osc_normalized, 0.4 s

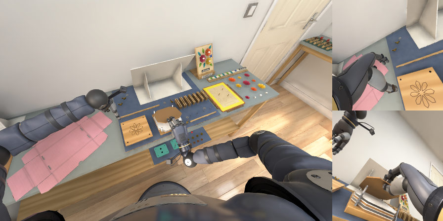R 472 -78 105, 93 25 -25, 24 7 97, 3, tips 15 37 124, 24 55 126, 6 55 125, -10 42 56, -22 41 51. L 547 209 140, -5 -12 -99, -89 -44 10, 80, tips 15 0 125, 24 -94 126, 7 -94 126, -10 -40 66, -21 -39 59. Base. Head -8 53. Camera 123 -10 679, 59 -8 -80, -13 -99 0

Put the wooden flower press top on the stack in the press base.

[-0.041, -0.014, -0.118, 0.000, 0.000, 0.000, 0.71, 0.000, -0.026, 0.000, 0.000, 0.027, 0.000, 0.000, 0.022, 0.000, 0.002, -0.010, 0.042, -0.004, -0.001, 0.020, -0.141, -0.038, -0.013, -0.377, 0.219, 0.595, -0.67, 0.000, 0.000, 0.000, 0.000, 0.000, 0.000, 0.000, 0.000, 0.000, 0.000, 0.000, 0.000, 0.000, 0.000, 0.000, 0.000, 0.000, 0.000, 0.000, 0.000]
